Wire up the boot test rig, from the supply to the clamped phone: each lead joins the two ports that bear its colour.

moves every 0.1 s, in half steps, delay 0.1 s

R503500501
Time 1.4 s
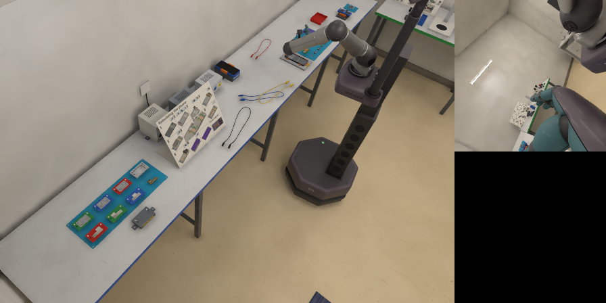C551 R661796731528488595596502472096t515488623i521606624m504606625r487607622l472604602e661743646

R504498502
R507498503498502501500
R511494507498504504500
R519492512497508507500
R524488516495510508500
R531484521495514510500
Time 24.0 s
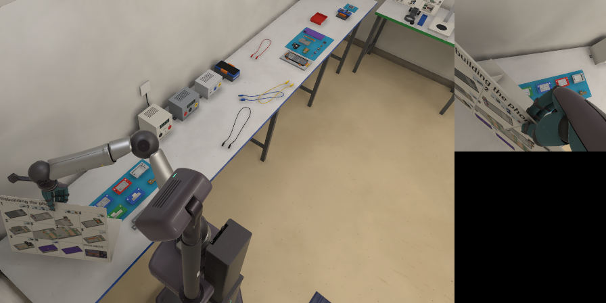C551 R363810419494588452495547588000t516543624i521556625m505553624r488550622l472552609e455739446

R488496477500544500500
R486496473498544501500
R484498470498544501500
R477496462498542501500
R470498455500538500500
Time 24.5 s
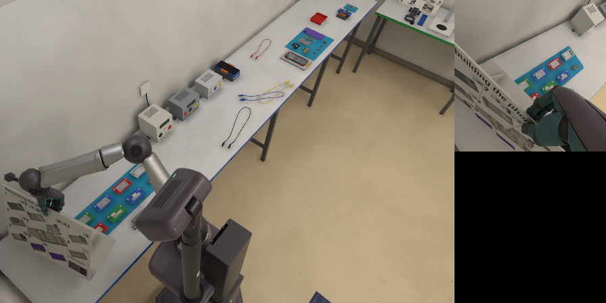C551 R358810413478588457525548584000t516543624i521556625m505553624r488550622l472552609e449739439

R468510451500530500500t496538476m500490495
R470528455498520501500
R480546470498510501500
R492556486
R500560496
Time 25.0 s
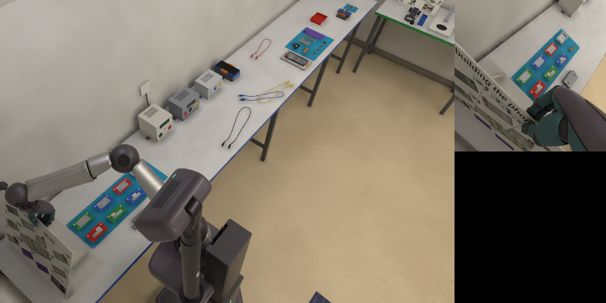C551 R352818405472588460537548579000t516543624i521556625m505554625r488550622l472552609e440744434

R503558498
R504552500
R503544501
R503534501
R504528500
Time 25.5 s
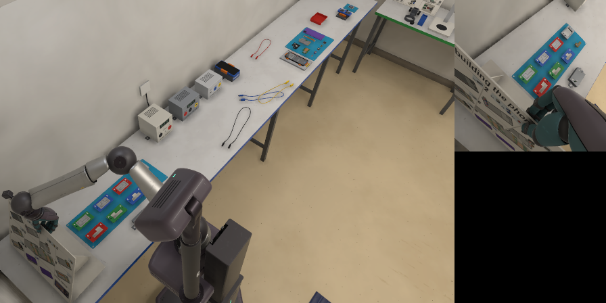C551 R352830404472587460537548579000t516543624i521556625m505554625r488550622l472552609e437749435

R504524502
R504522502500502500500
R504520502
R502520499
hold
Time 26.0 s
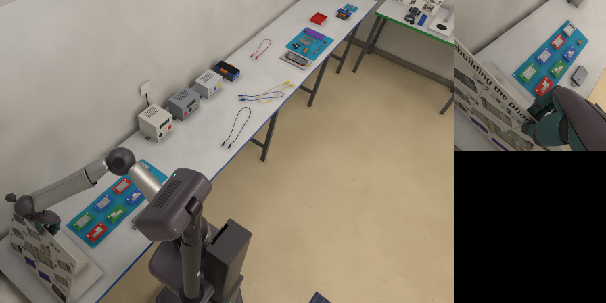C551 R352835405472588461538548579000t516543624i521556625m505554625r488551622l472552609e436751436

hold
hold
R504500500t497529485i498481491m500492496r500497499
Rt498510496i499493498m500497499r500499500
R503498501t500499500i498501500m500501500r500501500l500501500
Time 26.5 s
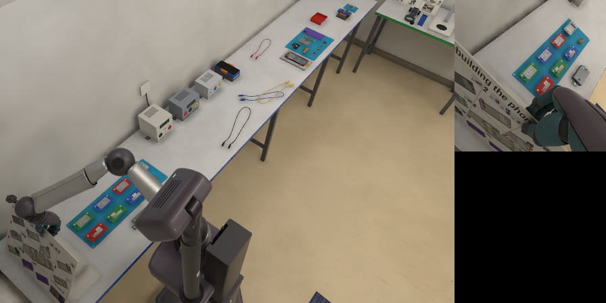C551 R352836404472587460538548579000t517542624i526556625m505554625r487551622l472552609e435751436

Rt499498500i496503500m500504500r500503500l500504500
R503496501t500496500i500505500m500505500r500505500l500506500
Rt499487499i500511499m500511500r499513499l500512500
Rt499489500i499508500m499507501r500511499
Ri499502500m499504500l500507500
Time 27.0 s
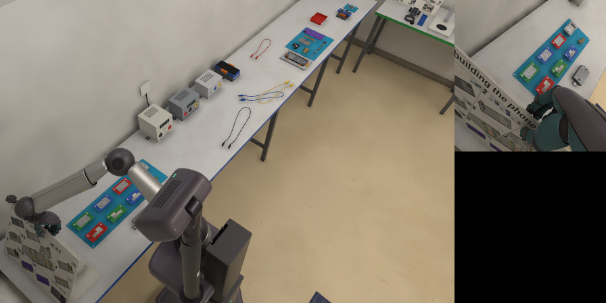C551 R352836404472587460538548579019t515531624i522567625m505564625r487563621l472564609e435751435

R504496502t500494500i499502500m499505500r501506500l500508500
R509484506t500493500i499505500m500507500r500507501l500509500
R513470513
R518452522i500503500r500503500l500503500
R521442527e532464506
